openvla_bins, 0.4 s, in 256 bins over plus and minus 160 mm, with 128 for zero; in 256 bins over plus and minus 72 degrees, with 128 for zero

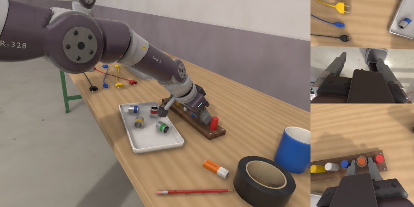R 156 42 673, 52 55 65, 51 42 -75, 35. L -249 -147 759, -7 89 44, 37 43 -82, 94. Camera 369, 7 -89 -45

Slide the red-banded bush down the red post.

126 109 120 128 128 128 92 128 128 128 128 128 128 255
